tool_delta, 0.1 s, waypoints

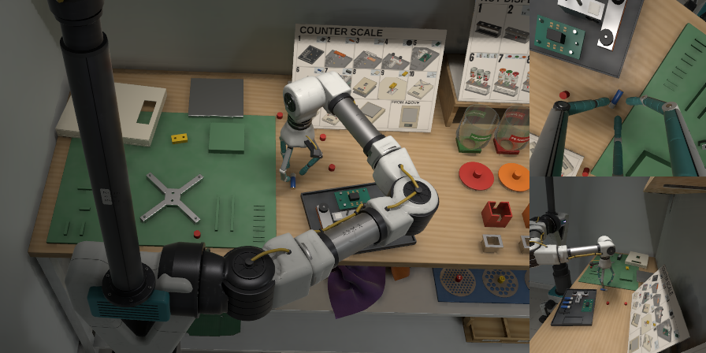R 136 1329 986, 0 100 0, -100 0 1, 36, tips 0 -25 199, 21 12 199, -21 12 200. Base. Camera 2161, 4 81 59, 100 -5 0

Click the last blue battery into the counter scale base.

R500499528t500501501i500500500m500500500 B501500500
